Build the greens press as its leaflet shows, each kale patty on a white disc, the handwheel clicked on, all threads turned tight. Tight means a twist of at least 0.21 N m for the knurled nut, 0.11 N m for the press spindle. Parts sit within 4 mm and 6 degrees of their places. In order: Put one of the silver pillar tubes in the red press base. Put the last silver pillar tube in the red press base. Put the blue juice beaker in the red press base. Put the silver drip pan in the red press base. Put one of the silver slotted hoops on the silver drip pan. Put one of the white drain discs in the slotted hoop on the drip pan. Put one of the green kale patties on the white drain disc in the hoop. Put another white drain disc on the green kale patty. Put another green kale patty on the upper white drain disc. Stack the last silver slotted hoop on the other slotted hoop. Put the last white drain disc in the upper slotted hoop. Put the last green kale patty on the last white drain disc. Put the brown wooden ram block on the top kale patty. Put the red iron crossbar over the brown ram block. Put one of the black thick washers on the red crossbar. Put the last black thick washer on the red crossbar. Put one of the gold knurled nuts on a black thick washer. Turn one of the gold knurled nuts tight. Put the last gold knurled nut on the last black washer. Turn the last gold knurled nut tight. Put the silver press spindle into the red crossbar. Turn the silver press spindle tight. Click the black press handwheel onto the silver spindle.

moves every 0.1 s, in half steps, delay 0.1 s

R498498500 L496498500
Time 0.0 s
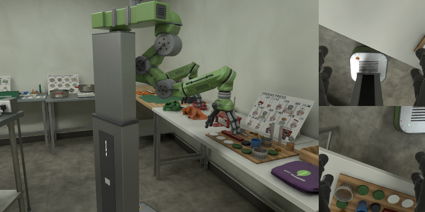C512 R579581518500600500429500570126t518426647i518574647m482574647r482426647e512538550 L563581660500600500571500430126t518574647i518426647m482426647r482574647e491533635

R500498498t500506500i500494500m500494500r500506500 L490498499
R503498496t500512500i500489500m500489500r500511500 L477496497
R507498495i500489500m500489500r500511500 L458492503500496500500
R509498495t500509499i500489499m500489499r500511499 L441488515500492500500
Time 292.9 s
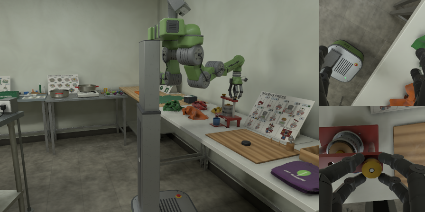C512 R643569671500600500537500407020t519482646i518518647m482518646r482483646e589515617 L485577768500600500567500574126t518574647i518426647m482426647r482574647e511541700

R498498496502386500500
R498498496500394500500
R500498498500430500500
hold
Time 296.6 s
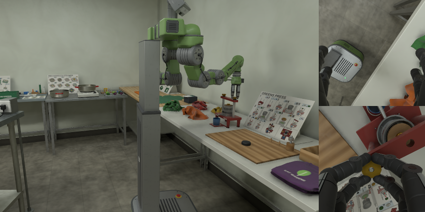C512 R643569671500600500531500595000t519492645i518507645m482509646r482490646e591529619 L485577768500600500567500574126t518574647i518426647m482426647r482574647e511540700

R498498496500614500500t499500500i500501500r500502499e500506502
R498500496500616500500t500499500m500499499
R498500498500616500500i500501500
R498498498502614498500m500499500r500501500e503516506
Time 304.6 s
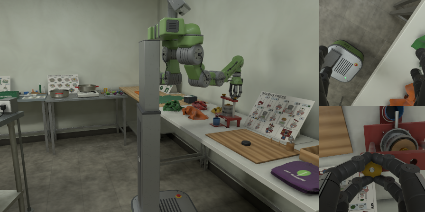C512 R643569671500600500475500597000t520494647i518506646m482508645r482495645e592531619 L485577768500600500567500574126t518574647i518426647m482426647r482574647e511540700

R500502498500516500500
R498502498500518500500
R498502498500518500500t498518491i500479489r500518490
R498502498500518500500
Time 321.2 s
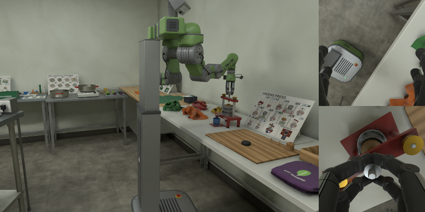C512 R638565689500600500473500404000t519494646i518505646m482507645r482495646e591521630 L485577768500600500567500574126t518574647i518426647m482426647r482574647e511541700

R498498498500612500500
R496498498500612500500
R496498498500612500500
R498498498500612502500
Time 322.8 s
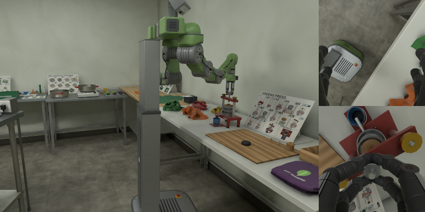C512 R638566688500600500532500595000t519494646i518505646m482506645r482495646e592529631 L485577768500600500567500574126t518574647i518426647m482426647r482574647e511541700

R498498498500612500500
R498498498500612500500
R498498498500604500500
R498498498500568500500
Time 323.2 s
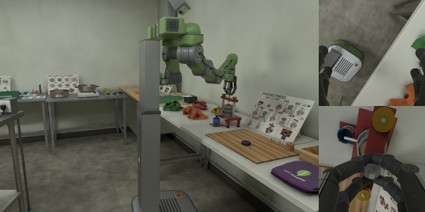C512 R638566688500600500590500544000t519494646i518505646m482506645r482495646e592529631 L485577768500600500567500574126t518574647i518426647m482426647r482574647e511541700

R498496498500528500500
hold
hold
R498498498500494498500i500482490m500484492
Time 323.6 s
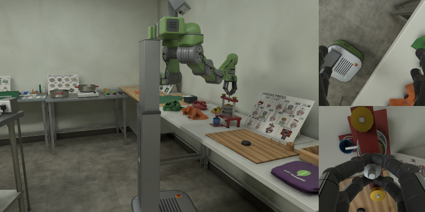C512 R638566688500600500599500514000t519494646i518505646m482506645r482495646e593529632 L485577768500600500567500574126t518574647i518426647m482426647r482574647e511541700

R498498498500490498500t500507497i500488494m500489495r500512494
R498498498500488500500t500498499i500500498m500500499r500500498
R498498498500482500500t500492501i500508500m500507501r500491500
R498498498500450500500t499491501i500510501m500509502r500490501
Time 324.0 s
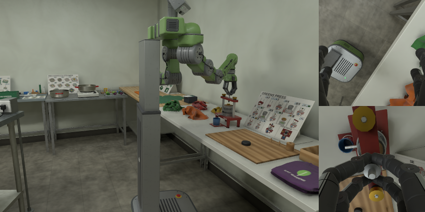C512 R638566688500600500598500519000t519494646i518506646m482507645r482494646e592529632 L484577768500600500567500574126t518574647i518426647m482426647r482574647e511541700

R498496498500412500500i500511501m500510502r500490501
R496498498500392500500i500507501r500492501
R498498496500388500500t500499500i500502500m500502500r500497500
R497498494500388500500i500499500m500499500r500501500
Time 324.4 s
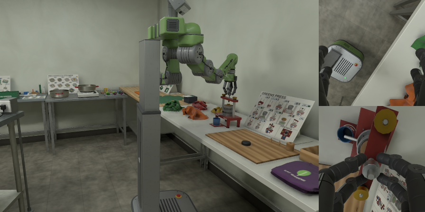C512 R638566689500600500576500565015t518485647i518516646m482516647r482484647e592529632 L485577768500600500567500574126t518574647i518426647m482426647r482574647e511541700

R499498494502388500500
R498500496500388500500
R498498496500388500500
R496498497500388500500
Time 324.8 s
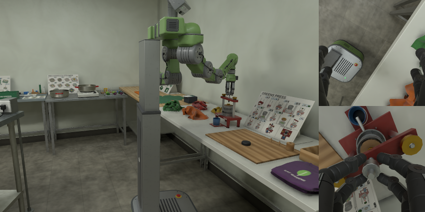C512 R638566689500600500506500600014t518485647i518515646m482515647r482485646e592528631 L485577768500600500567500574126t518574647i518426647m482426647r482574647e511541700

R498498496502388500500
R500498498500388500500
R500498496500390500500
R498496496500390498500
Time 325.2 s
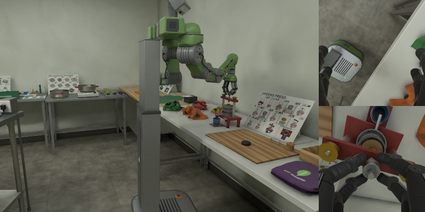C512 R638566689499600500433499574014t518485647i518515646m482515647r482485646e592527631 L485577768500600500567500574126t518574647i518426647m482426647r482574647e511541700

R498498496502388498500e498498498
R498498498500388500500
R498498496500390500500
R498498496500388500500
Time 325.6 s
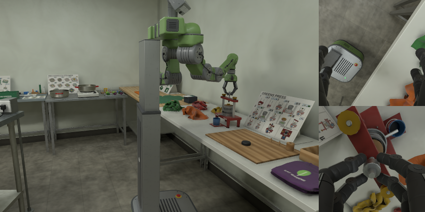C512 R638566689500600500400500505014t518485647i518515646m482515647r482485646e592525631 L485577768500600500567500574126t518574647i518426647m482426647r482574647e511541700

R498498496500388500500
R498498498500388500500
R496498498502390500500
R498498496502388500500
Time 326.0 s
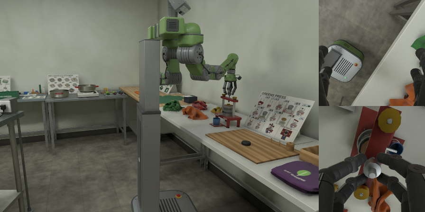C512 R638566689499600500427499432014t518485647i518515646m482515647r482485646e591522630 L485577768500600500567500574126t518574647i518426647m482426647r482574647e511541700

R500498496502388498500
R498498496500390498500e498490500
R498498496500390500500
R498498498500388500500
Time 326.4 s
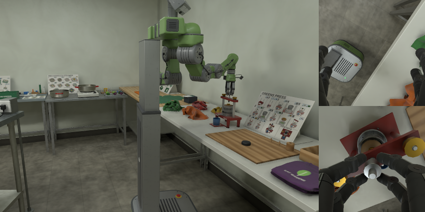C512 R638566689500600500497500400014t518485647i518515646m482515647r482485646e591520629 L485577768500600500567500574126t518574647i518426647m482426647r482574647e511541700

R498498496500388500500
R498498496500390500500
R498498496502390500500
R498498496502388500500
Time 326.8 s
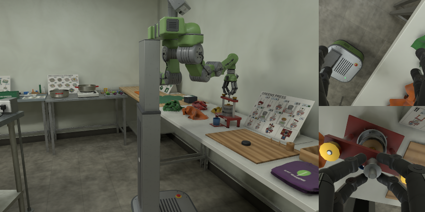C512 R638566689500600500569500428014t518485647i518515646m482515647r482485646e590516629 L485577768500600500567500574126t518574647i518426647m482426647r482574647e511541700

R498498496500396500500
R500498498500432500500
hold
hold
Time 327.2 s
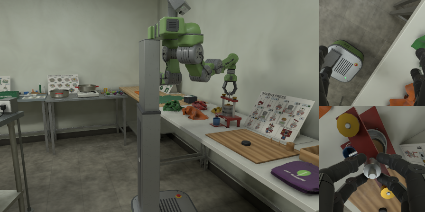C512 R638566689500600500599500487014t518485647i518515646m482515647r482485646e590512628 L485577768500600500567500574126t518574647i518426647m482426647r482574647e511541700

R498498496
hold
Rt500503500i500498500m500497500r500502500
R498498496500504500500t500505500i500496500m500495500r500505500
R498498496500508500500i500495500m500495500
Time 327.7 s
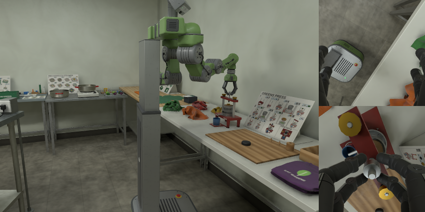C512 R638566689500600500599500489012t518486647i518514646m482514647r482486646e590512628 L485577768500600500567500574126t518574647i518426647m482426647r482574647e511541700

R498498496500510500500t500505500i500495500m500494500r500505500
R498500496500516500500t500505500i500495500m500497500r500505500
R498500496500552500500t500505500i500495500m500500499r500505500
R498500496500590500500t500501500i500499500m500497499r500501500
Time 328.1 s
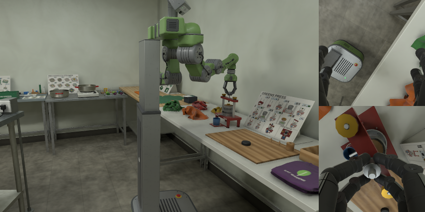C512 R638566689500600500597500478002t518492647i518509647m482510647r482491647e590513628 L485577768500600500567500574126t518574647i518426647m482426647r482574647e511541700

R498500496500612500500t500506497i500491496m500488495r500509496
R500500496500616500500t500511494i500484492m500480492r500515492
R498498496500616500500t500515493i500480490m500478490r500520490
R498498498500616500500m500480490
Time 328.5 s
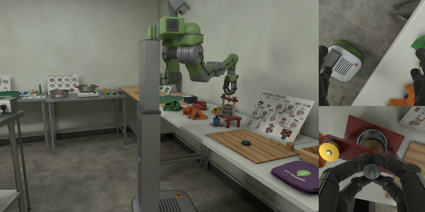C512 R638566688500600500553500416000t519494646i518506646m482506646r482494646e590517629 L485577768500600500567500574126t518574647i518426647m482426647r482574647e511541700

R498498498500616500500
R498496498500618500500
R498498498500618500500
R498498498500616500500
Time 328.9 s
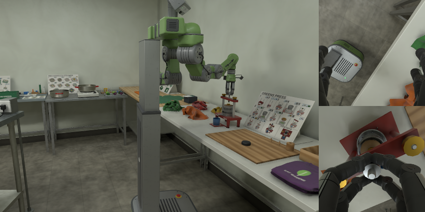C512 R638566688500600500473500404000t519495646i518506646m482506646r482494646e591521629 L485577768500600500567500574126t518574647i518426647m482426647r482574647e511541700

R498498496500616500500
R498498498500616500500m500481490
R498498498498616500500
R498498498500616500500
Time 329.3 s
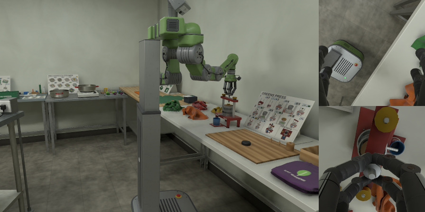C512 R638566689500600500411500454000t519495646i518506646m482506646r482494646e591524630 L485577768500600500567500574126t518574647i518426647m482426647r482574647e511541700

R498498498500616500500
R498498496500616500500
R498498496500616500500
R498498498500618500500
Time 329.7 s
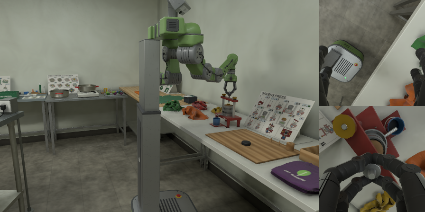C512 R638566688500600500406500534000t519495646i518506646m482506646r482494646e592526631 L485577768500600500567500574126t518574647i518426647m482426647r482574647e511541700

R498498496500618500500
R498498496500616500500
R498498498500616500500
R498498498500616500500
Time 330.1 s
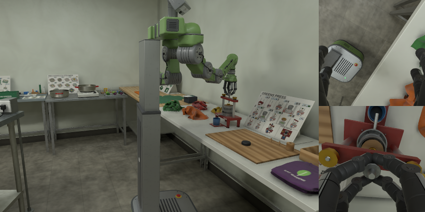C512 R638566688500600500462500593000t519495646i518506646m482505646r482494646e592528631 L485577768500600500567500574126t518574647i518426647m482426647r482574647e511541700

R498498496502616500500
R498498496502618500500
R498498498500618500500
R498498498500618500500
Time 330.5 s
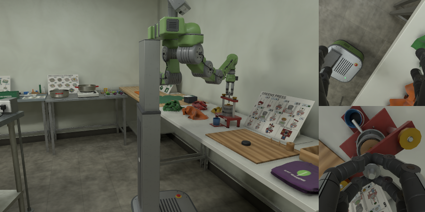C512 R638566688500600500543500590000t519495646i518506646m482505646r482494646e592529631 L485577768500600500567500574126t518574647i518426647m482426647r482574647e511541700

R498498496500616500500
R498498496500616500500
R498498498500616500500
R498498498502610500500
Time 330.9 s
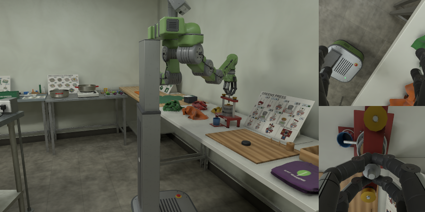C512 R638566688500600500595500530000t519495646i518506646m482505646r482494646e592529631 L485577768500600500567500574126t518574647i518426647m482426647r482574647e511541700

R496498497502572500500
hold
R498498498
R498496498500500500500
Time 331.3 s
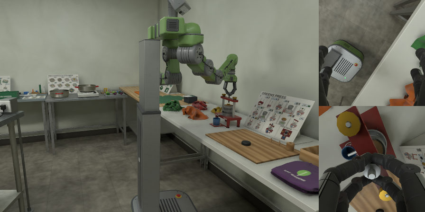C512 R638567688500600500599500488000t519495646i518506646m482505646r482494646e592530631 L485577768500600500567500574126t518574647i518426647m482426647r482574647e511541700

hold
Rt499510494i500485492m500484492r500516492
Rt499510495i500485493r500515493
R498498498500496500500t499506497i500490495m500490495r500510495
R498498498500492500500t499497499i500501499m500501499r500499499
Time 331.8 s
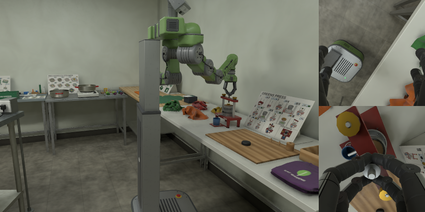C512 R638567688500600500599500488000t519495646i518506646m482505646r482494646e592529631 L485577768500600500567500574126t518574647i518426647m482426647r482574647e511541700

R498496498500488500500t499492501i500508501m500508501r500492501
R498498498500482500500t499491501i500509501m500510501r500491501
R498496498502448498500t500491501i500510501m500510501r500491501
R496498497502408500500t500495500m500507500r500493500
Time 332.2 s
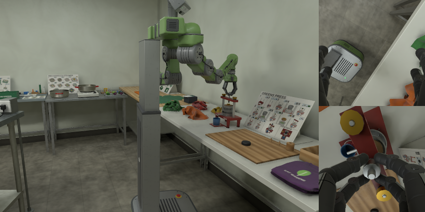C512 R638566689500600500600500499010t518487647i518513646m482513647r482487647e593529632 L485577768500600500567500574126t518574647i518426647m482426647r482574647e511541700

R497498494500388500500t500499500i500502500m500502500r500498500
R497498494500384500500t500501500i500499500m500499500r500501500
R498498496500382500500t500502500
R498500496500382500500
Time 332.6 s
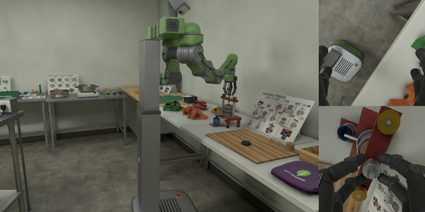C512 R638566689500600501571500570015t518484647i518516646m482516647r482484647e592529631 L485577768500600500567500574126t518574647i518426647m482426647r482574647e511541700

R498498496500384500500
R498498496500384500500
R498498496500384500500
R498498496502384500500
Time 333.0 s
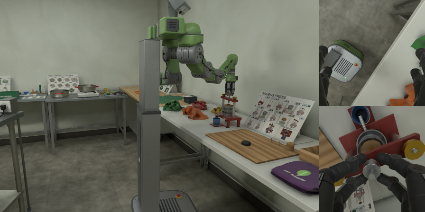C512 R638567689500600500497500600013t518485647i518515646m482515646r482485647e592528631 L485577768500600500567500574126t518574647i518426647m482426647r482574647e511541700

R498498496502382500500e500498500
R498498496500382500500
R500496498500384498500
R498496498500384498500
